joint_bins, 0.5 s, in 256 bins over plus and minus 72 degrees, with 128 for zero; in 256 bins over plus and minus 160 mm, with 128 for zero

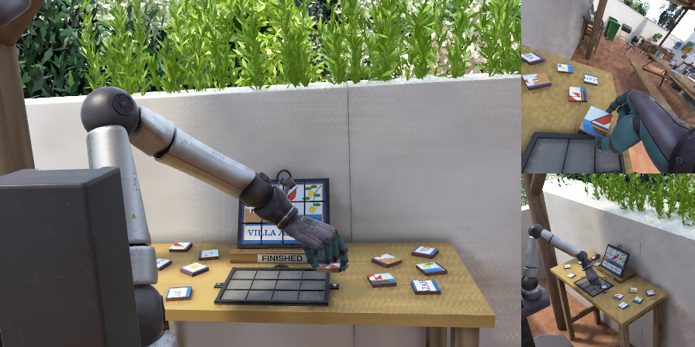R joints -23 28 -57 111 -33 39 111, 422 -304 68, 18 -22 -96, -35 -93 15, 32, tips 16 13 125, 15 76 125, 6 45 63, -10 42 56, -22 41 51. Torso joints 532. Base. Camera -634 -350 500, 96 17 -20, 16 -98 -6

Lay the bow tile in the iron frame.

120 105 124 146 97 93 100 46 128 128 128 128 128 128 128 128 128 128 128 128 128 128 128 128 128 128 128
